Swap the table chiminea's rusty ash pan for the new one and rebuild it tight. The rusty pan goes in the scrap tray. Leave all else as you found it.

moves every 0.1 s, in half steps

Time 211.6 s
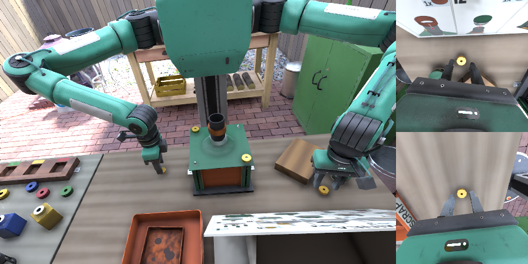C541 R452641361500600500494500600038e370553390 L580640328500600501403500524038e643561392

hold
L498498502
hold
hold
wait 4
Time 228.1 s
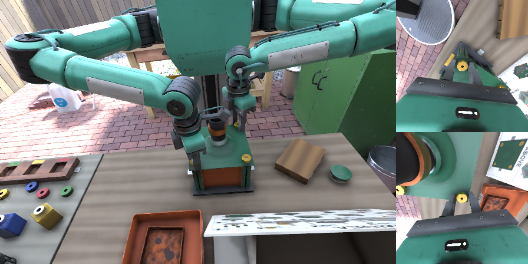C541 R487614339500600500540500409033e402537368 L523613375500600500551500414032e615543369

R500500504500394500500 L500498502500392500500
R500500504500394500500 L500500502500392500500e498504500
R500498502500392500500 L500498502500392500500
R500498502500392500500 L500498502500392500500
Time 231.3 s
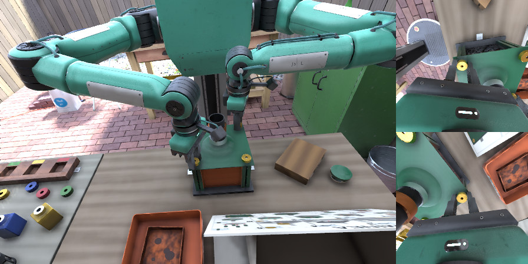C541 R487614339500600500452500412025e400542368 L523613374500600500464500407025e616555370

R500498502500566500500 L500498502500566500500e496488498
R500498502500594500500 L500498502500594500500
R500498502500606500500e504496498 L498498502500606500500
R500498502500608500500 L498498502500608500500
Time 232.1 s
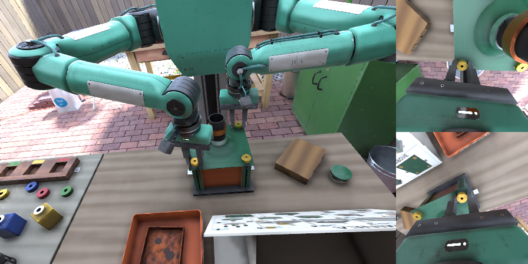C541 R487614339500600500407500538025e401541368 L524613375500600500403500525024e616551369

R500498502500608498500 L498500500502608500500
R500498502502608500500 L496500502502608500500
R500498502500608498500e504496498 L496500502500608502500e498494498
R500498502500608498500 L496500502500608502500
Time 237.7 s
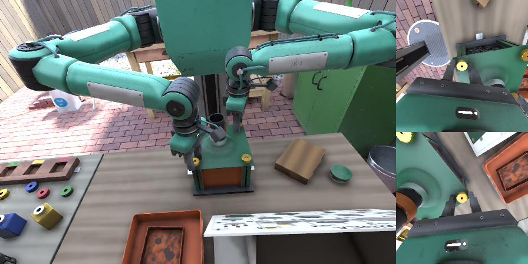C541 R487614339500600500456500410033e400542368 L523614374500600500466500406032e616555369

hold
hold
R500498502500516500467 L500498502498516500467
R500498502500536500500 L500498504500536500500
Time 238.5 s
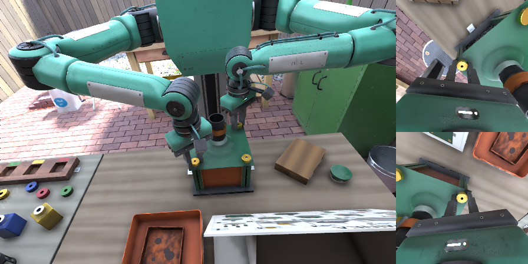C541 R487614339500600500410500457025e400542368 L523614375500600500416500446025e616553369

R500500502500608500500e504498498 L498500502502608500500e500490498
R500500502500608500500 L498500502502608500500
R500500502500608500500 L498500502500608500500
R500500502500608500500 L498500502500608500500e496488498
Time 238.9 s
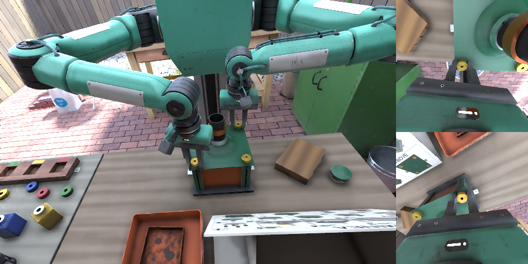C541 R487614339500600500407500537025e400541368 L524614375500600500403500525025e616551369

R500500502500610500500e504498498 L498500502502610500500
R500500502500608500500 L496500502502608500500
R500500502500608500500 L496500502500608500500
R500500502500608498500 L496500502500608502500
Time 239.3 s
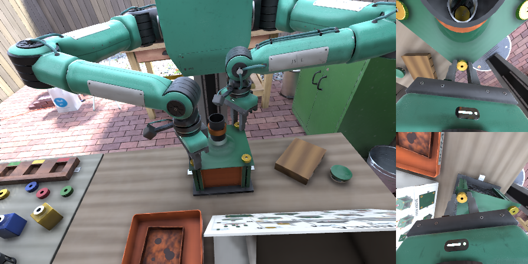C541 R487614339500600500465500594025e401541368 L524614374501600500453500588025e615549369

R500500502500608498500e500496500 L496500504502608502500
R500500502500608498500 L496500504502608502500
R500500502500608500500 L496500504502608500500
R500500502500608500500 L496500504502608500500e498494498
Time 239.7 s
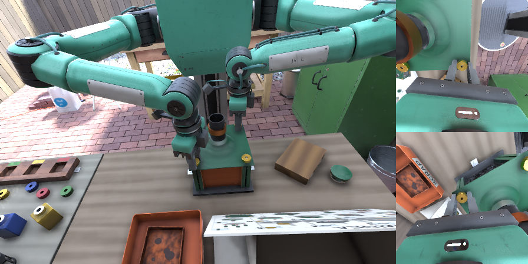C541 R487615339500600500544500590025e401540368 L524614374501600499532501595025e615548369

R500500502500608498500 L496500504502608500500
R500500502500608498500e500500500 L496500504502608500500
R500500502500610498500 L496500504504610500500
R500500502500610498500 L496500506504608500500e496488498
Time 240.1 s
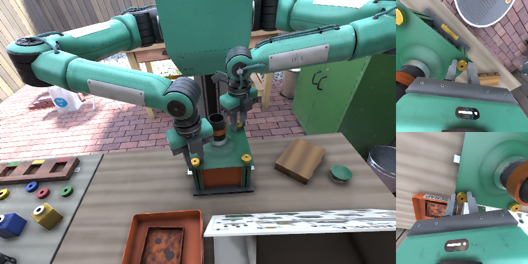C541 R487615339499600500592501538025e401539368 L524614374500600499587500550025e615546369

R500500502500608498500 L498500506502608500500
R500500502500608498500 L498500506502610500500
R500500502500608498500e502498500 L498500506502608500500
R500500502500608498500 L498500506502608500500
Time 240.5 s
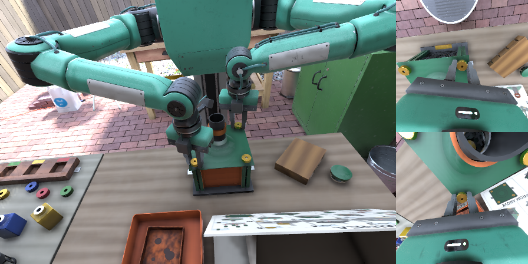C541 R487615339499600500591501458025e402538368 L524614374500600499596500471025e615544369

R500500502500608498500 L498500504502608500500e498494500
R500500502500608498500e500498500 L498500504502608500500
R500500502498608498500 L498500504500608500500
R500500502498600500500 L498500504500600500500
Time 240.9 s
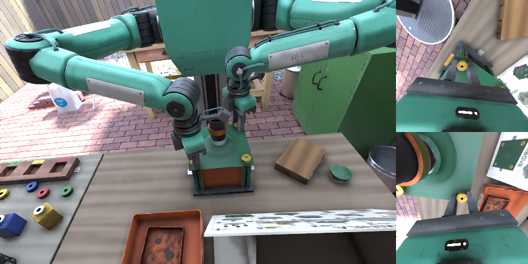C541 R487615339500600500521501402025e402537368 L523614374500600500535500406025e614542368

R500500502500564500500 L498500504500562500500
L498500504500522500500
hold
hold
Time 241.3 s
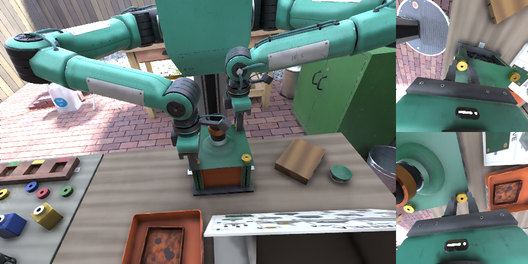C541 R487615339500600500493500400025e402537368 L523614374500600500507500400025e614542368

R500500502500484500510 L498500504500484500510
R500500502500464500508 L500500504500464500508
R500500502500434500500 L500500504500434500500
R500498502498406500500 L500498502500406500500
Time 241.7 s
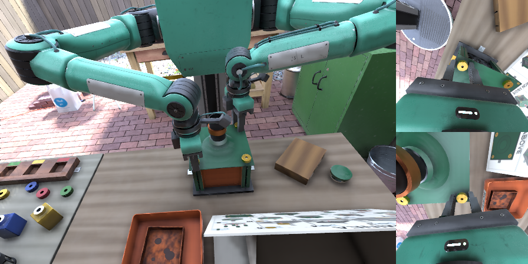C541 R487615339500600501521501402033e402538368 L523614375500600500534500406033e615543368

R500496502498392500500e500500500 L500498502500394500500
R498498502500390500500 L500498502500392500500e498502500
R500498502500392500500 L500500502500392500500
R500498502498392500500 L500500502500392498500
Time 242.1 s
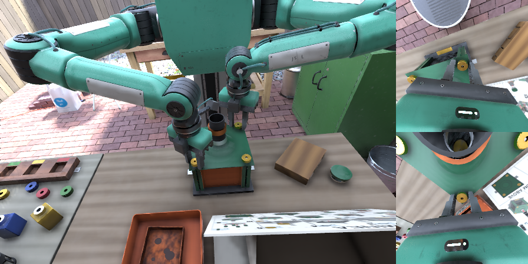C541 R487615339500600500585500448033e401538368 L523614375500600500592500460033e615544369

R500500502498392500500 L500500502500392498500
R500498502500394500500e502508500 L500498502498392500500e500504500
R500498504500392500500 L500498502498392500500
R500498504500392500500 L500496502500394500500
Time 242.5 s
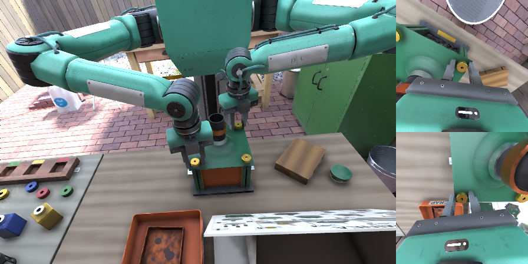C541 R487615339500600500596500527033e401539368 L523614375500600500592500540033e615546369

R500496502498392500500 L500498502500392500500
R500498500498392500500 L500500502500392498500e500508498
R500500502500392500500 L500500502500392498500
R500500502500392500500 L500500502500394500500e500502500
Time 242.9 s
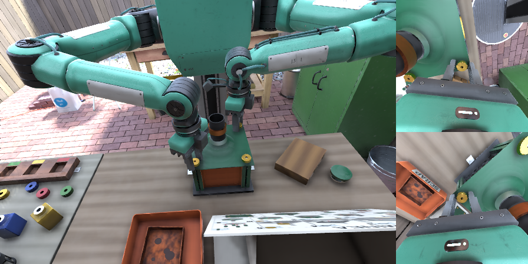C541 R487615339500600500545500589033e401540368 L523614375500600500533500594033e615548369

R500500502500392500500e504500498 L500500502500392500500
R500498502500392500500 L500498502500392500500
R500498502500392500500 L500498504498392500500
R500498502498392500500 L500498502498392500500
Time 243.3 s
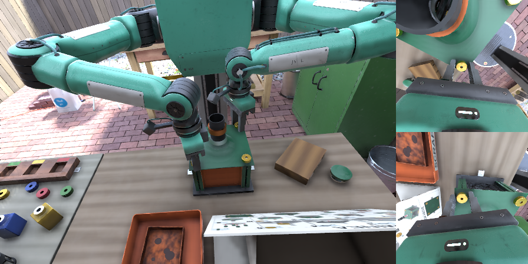C541 R487615339500600500465500594033e401541368 L523614375500600500453500588033e615549369

R500498502498392500500 L500498502500394500500
R500498502500392500500e502500498 L500500502500394500500e502510500
R500498502500392500500 L500500502500392500500
R500498502500394500500 L500498502500392500500
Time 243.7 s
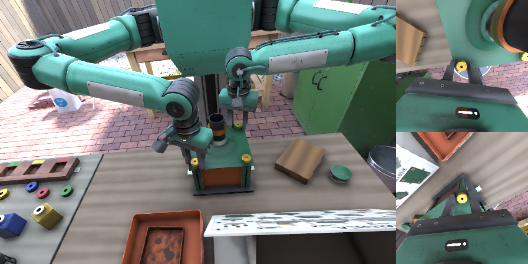C541 R487615339501600500408500538033e400541368 L523614375500600500404500527033e616552369

R498498502500392502500 L500498502500392500500e500508502
R500498502498392500500 L498498502500392500500
R500500504498392500500 L498500504500394500500e500510500
R500500504500392500500 L500500502500394500500
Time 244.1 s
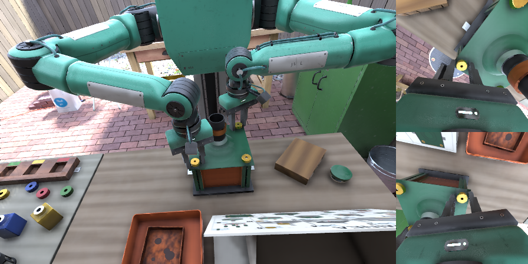C541 R487615339500600500409500458033e400542368 L523614375500600500415500448033e616554369

R500496500500392500500e506498498 L500496502500392500500
R500498500500400500500 L500498502500400498500e502508500
R500498504500438500500 L500500502500438498500
L500498502498478500500
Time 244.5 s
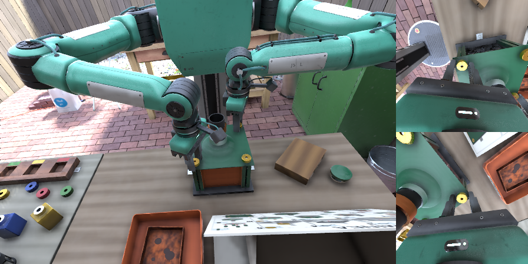C541 R487615339500600501455501411033e401541368 L523614374500600500466500406033e616555369

hold
R500498502498500500500
hold
hold
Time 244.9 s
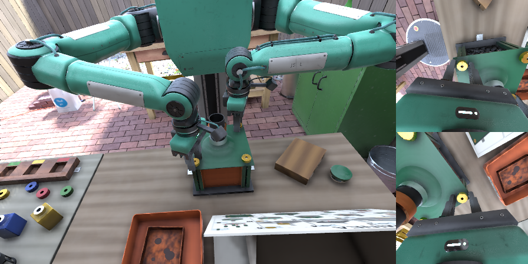C541 R487615339500600500456500410033e400541368 L523614375500600500468500405033e616555370

R500498502500516500467 L500498502500516500467
R500498502500536500500 L500498502500536500500
R500498502500566500500 L500500504500566500500
R500498502502594500500 L500500502502594500500e500486498
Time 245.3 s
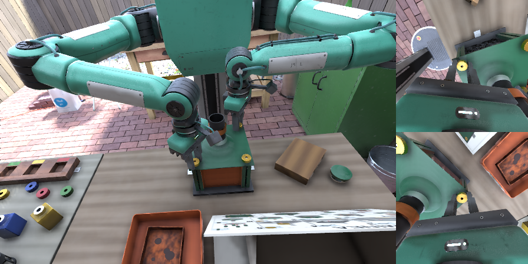C541 R487615339500600500440500420024e400541368 L523614374500600500450500413025e616555369

R500498502502606500500 L500500502502606500500
R500498502500608500500 L498500502500608500500
R500498502500608500500 L498500502500608500500
R500498502500608500500 L498500502500608500500
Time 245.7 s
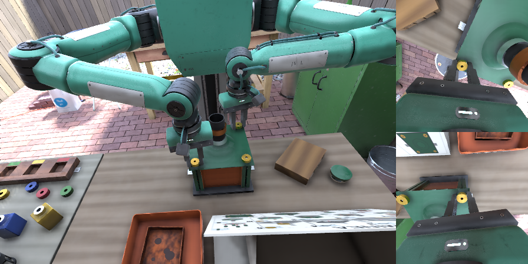C541 R487615339500600500400500498024e400542368 L524614375500600500401500485024e616553369

R500498502500608500500e504496498 L498500502500608500500e498488498
R500498502500608498500 L498500502500608500500
R500498502500608498500 L498500502502608500500
R500500502500608498500 L496500502502608500500
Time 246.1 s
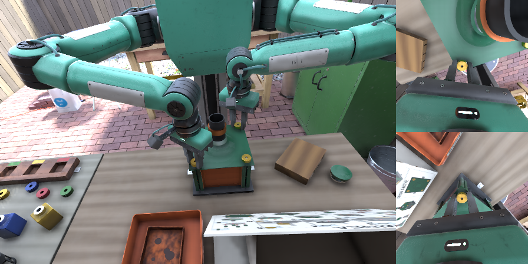C541 R487615339500600500430500572024e401541368 L524614375500600500422500562024e616550369

R500500502500608498500e504494498 L496500502500608500500e498492496
R500500502500608498500 L496500502500608502500
R500500502500608500500 L496500502502608502500
R500500502500608500500 L496500504502608502500e498490498
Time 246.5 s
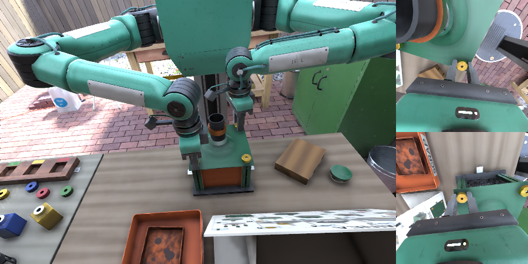C541 R487615339500600500505500600024e401540368 L524614374500600500492500600024e615549369

R498500502500608498500 L496500504502608502500
R498500502500608498500 L496500504502608500500
R498500502500608500500 L496500504502608500500
R500500502500610500500e504496498 L496500504502608500500
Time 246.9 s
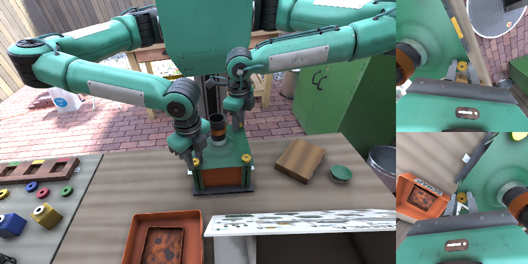C541 R487615339500600500576500565024e401540368 L524614374500600499568500574024e615547369

R500500502500608500500 L496500506502608500500
R500500504500608500500 L496500506502608500500e496490498
R500500504500608498500 L496500506502608500500
R500500504500608498500 L498500506502610500500
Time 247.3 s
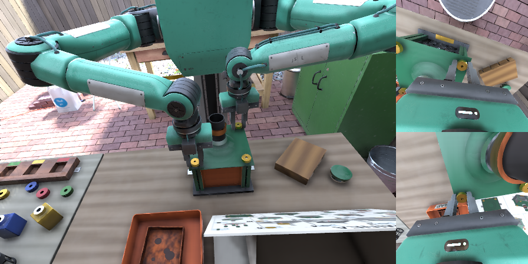C541 R487615339499600500599500488024e401539368 L524614374500600499600500501024e615545369

R500500504500608498500 L498500506502608498500
R500500504500608498500e500498500 L498500506502606498500
R500500504500608498500 L498500506502608500500
R500500502500606500500 L498500506502608500500e496490498
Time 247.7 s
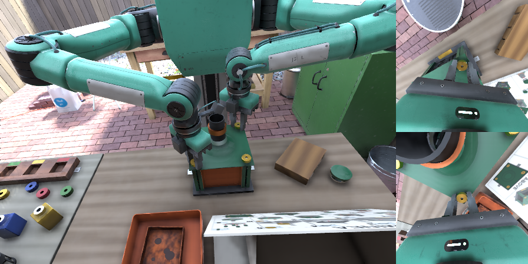C541 R487615339500600500558500419024e401538368 L523614374500600499569500427024e615544369

R500500502500608500500 L498500504502608500500
R500500502500600500500 L500500504502600500500
R500500502500562500500 L500500504500564500500
R500500502500522500500
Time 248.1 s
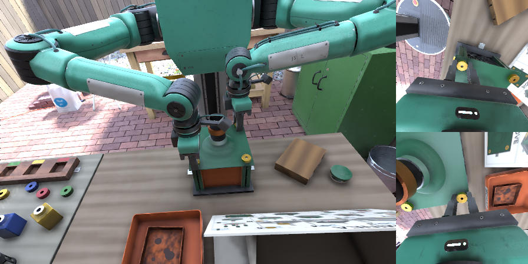C541 R487615339500600500495500400024e402538368 L523614374500600499508499400024e615543368

hold
hold
R500500502500484500510 L500500504500484500510
R500500502500464500508 L500500504500464500508
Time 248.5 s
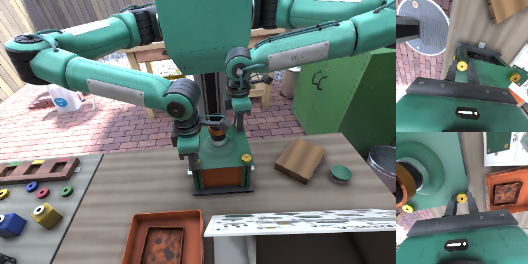C541 R487615339500600500498500400031e402538368 L523614374500600500511500401031e615543368

R500500502500434500500 L500500502500436500500
R500498502500406500500 L500498502500412500500
R500498502500396500500 L500498502500404500500e500508500
R500498502498394500500 L500498502500402500500
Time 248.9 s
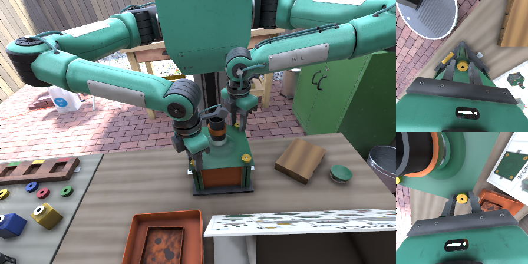C541 R487615339500600501558501418032e402539368 L523614375500600500565500424032e615545369

R500498502498394500500 L500500502500402500500
R500498504500392500500 L500500502500400498500e498508498
R500496502500394500500e502498500 L500498502500402498500
R498498502500394500500 L498498502500402500500
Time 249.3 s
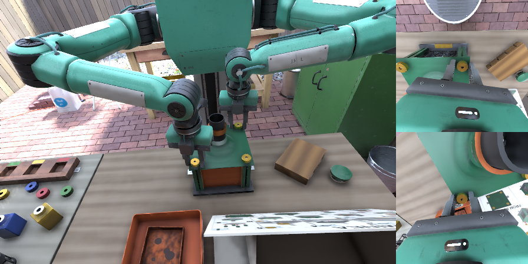C541 R487615339500600500599500485032e401539368 L523614375500600500599500489032e615546369

R500496502500394500500 L500498502498402500500
R500500502500394500500 L500498502498402498500e500504498
R500498502500394500500e498506500 L500498502500400500500
R500498502500392500500 L500498502500400500500
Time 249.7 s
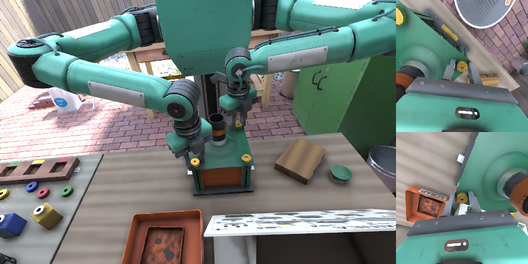C541 R487615339500600500579500562032e401540368 L523614375500600500580500560032e615547369

R502498502498394500500e504496498 L500500502500402500500
R500500502500394500500 L500502502500402500500
R500496502500394500500 L500498502500402500500
R500498502500394500500 L500498502500402498500
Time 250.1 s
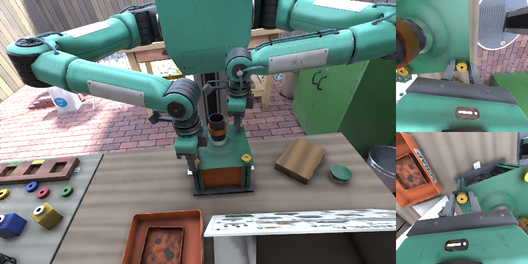C541 R487615339500600500509500600032e401540368 L523614375500600500518500598032e616550369

R500500502500394500500 L500498502500402498500
R500500502500394500500e500500500 L500498502500408500500e502506502
R500498502500392500500 L500500502500442500500
R500498502500392500500
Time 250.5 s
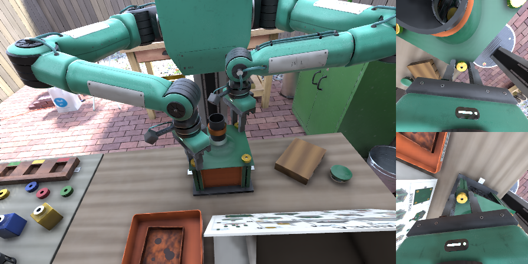C541 R487615339500600500434500575032e401540368 L523614374500600500457500590032e616551369

R500498502500394500500
R500498502500394500500e504500498 L500498502500500500500
R500498502500394500500
R500498502500400500500
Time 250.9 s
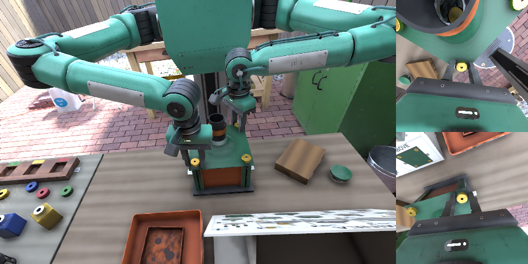C541 R487615339500600500400500504032e401540368 L523614374500600501456500590032e616552369

R500500502500438500500
R498500502500478500500
hold
hold
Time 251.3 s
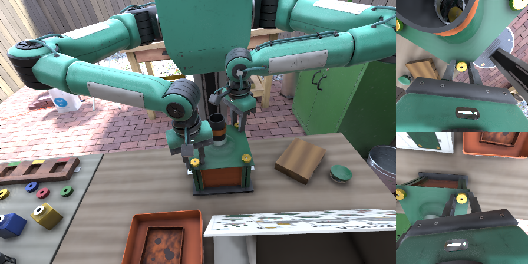C541 R487615339500600501403500476032e401541368 L523614374500600501456499590032e616552369

R500498504500516500468 L500498502500516500467
R502498504500536500500 L500498502500536500500
R500498502500566500500 L500498504500566500500
R500498502500590500500e504498498 L500498504500592500500
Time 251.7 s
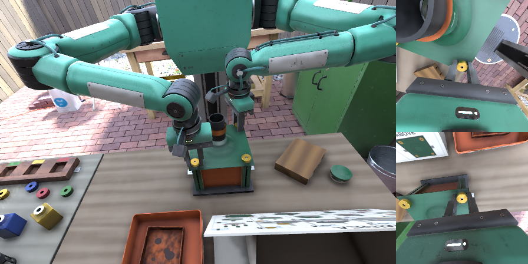C541 R487615339500600501400500504024e401541368 L523614374500600500483500599024e616551369

R500498502500600500500 L500498504500604502500
R500498502500604500500 L500498504500608502500
R500498502500604500500 L500498504500608500500e496486498
R500498502500602500500e506494498 L500498504500606500500
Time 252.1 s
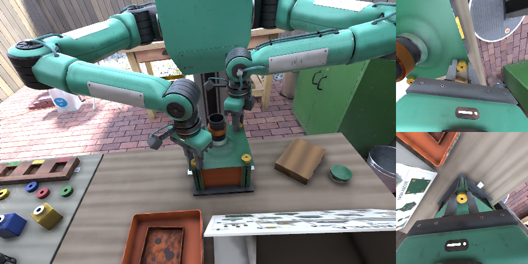C541 R487615339500600500431500573024e401541368 L524614374500600500559500581024e615549369

R498498502500604500500 L500498502500608500500
R500498502500604500500 L500498502500608500500
R500498504500604500500 L500498502500606500500e498488500
R500498504500602500500 L500498502500606500500
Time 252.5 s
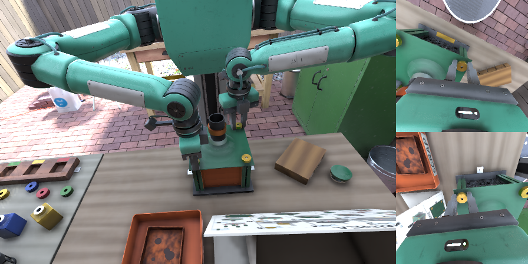C541 R487615339500600500503500600024e401540368 L524614374500600500599500514024e615547369

R500498504500602500500 L498498502500610500500
R500498504500602500500 L498498504500602500500
R500498504500604500500 L498498504500566500500
R500496504500602500500e504500498 L498498502500526500500
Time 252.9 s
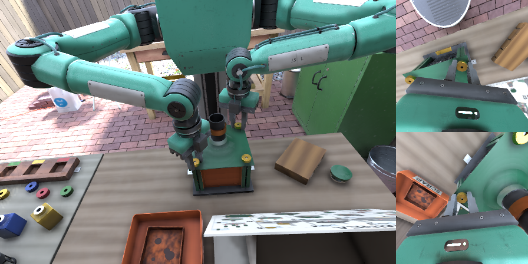C541 R487615339500600500572501569024e401540368 L524614374500600500587500450025e615545369

R500496504500604498500
R500496504500604498500e500498500
R500496504500604498500
R500496502502604500500
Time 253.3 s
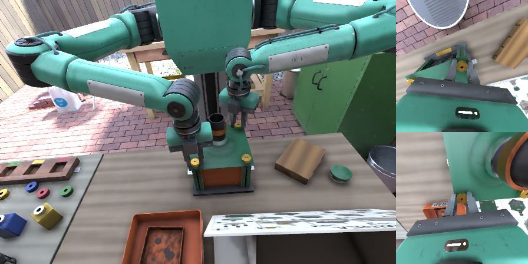C541 R487615339500600500600500498024e401539368 L524614374500600500585500448025e615545369

R500496502502606500500 L498498502500502500500
R500496502500606500500e504496498
R500496502500608500500
R498498502500600500500
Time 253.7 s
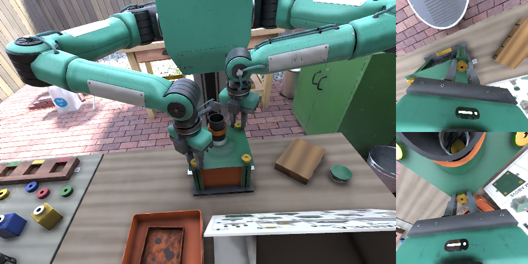C541 R488615339500600500570500428025e401539368 L524614374500600500585500447025e615545368

R498498502500562500500
R498498502500526500500
hold
hold
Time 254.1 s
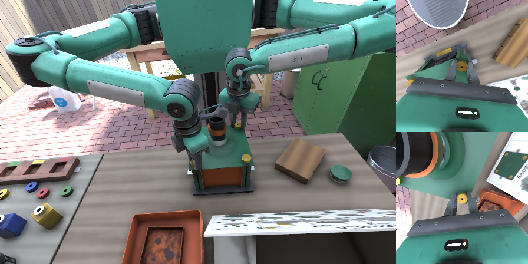C541 R487615339500600500548500412025e401539368 L524614374501600500585500447025e615545368

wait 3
R498498504
hold
hold
R498498504500502500513 L498498502500500502513
hold
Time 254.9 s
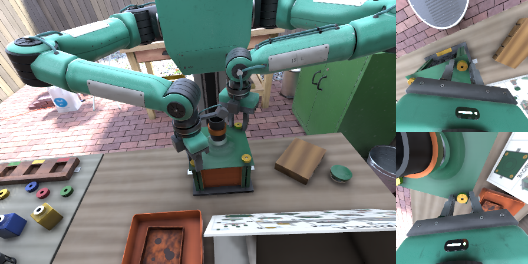C541 R487615339500600500547500412038e401539368 L523614374500600500585500447038e615545369

hold
hold
hold
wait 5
R502484502500500500540 L500484502500500500534
